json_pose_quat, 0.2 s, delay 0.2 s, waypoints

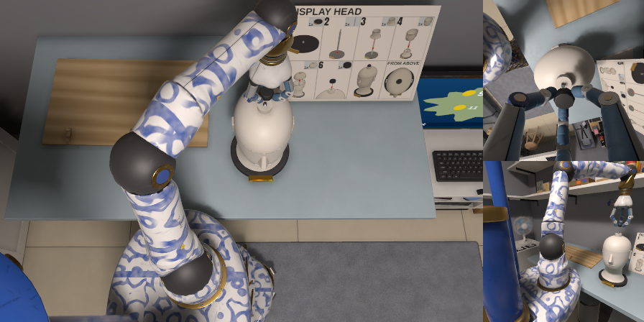R 433 -169 363, -2 0 -100, 64 -77 -1, 27, tips 0 -20 146, 20 11 146, -19 11 146. Base. Camera -29 -116 1213, 33 0 -94, 1 -100 0
{"arm": {"position": [0.433, -0.169, 0.363], "rotation": [0.005, -0.940, -0.340, 0.008], "gripper": 0.027, "thumb": [0.000, -0.020, 0.146], "index": [0.020, 0.011, 0.146], "middle": [-0.019, 0.011, 0.146]}, "base": [0.000, 0.000, 0.000]}

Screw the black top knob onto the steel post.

{"arm": {"position": [0.433, -0.169, 0.367], "rotation": [0.008, -0.754, -0.657, 0.006], "gripper": 0.013, "thumb": [0.000, -0.006, 0.140], "index": [0.004, 0.002, 0.138], "middle": [-0.005, 0.001, 0.139]}}
